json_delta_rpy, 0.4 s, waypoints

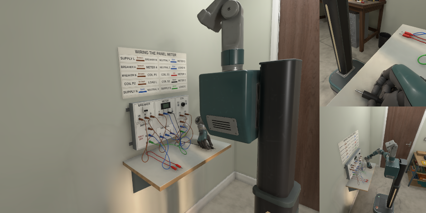R 367 -349 -4, -49 -11 -86, -22 98 0, 2, tips 18 33 105, 19 57 107, 7 44 73, -10 40 65, -22 39 59. Base. Camera -235 580 474, 76 -63 -15, -64 -76 -6

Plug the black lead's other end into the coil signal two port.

{"arm": {"position": {"x": 0.0, "y": 0.0, "z": 25.0}, "rotation": {"roll": -0.2, "pitch": -0.2, "yaw": 0.2}, "grip": 0.00, "thumb": {"thumb_x": 1.3, "thumb_y": 15.2, "thumb_z": -7.3}, "index": {"index_x": 2.6, "index_y": -14.5, "index_z": -8.0}, "middle": {"middle_x": 0.1, "middle_y": 0.0, "middle_z": -5.2}, "ring": {"ring_x": 0.0, "ring_y": 0.0, "ring_z": -4.3}, "little": {"little_x": 1.3, "little_y": 1.0, "little_z": -4.1}}, "base": {"forward": -0.1, "left": 0.0, "turn_left": 0.0}}
